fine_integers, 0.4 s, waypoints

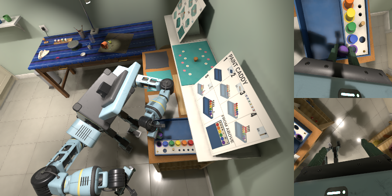R 469 -334 233, 0 0 -100, 0 -100 0, 110. L 492 10 106, 40 10 -91, 18 -98 -3, 29. Base. Camera 672 -261 1127, -35 41 -84, 87 48 -12
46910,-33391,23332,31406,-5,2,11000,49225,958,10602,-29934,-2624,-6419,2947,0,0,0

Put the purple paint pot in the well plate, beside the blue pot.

46909,-33391,23336,31414,-1,12,11000,50173,-3437,9811,-30057,-2293,-6416,2167,5,-1,1
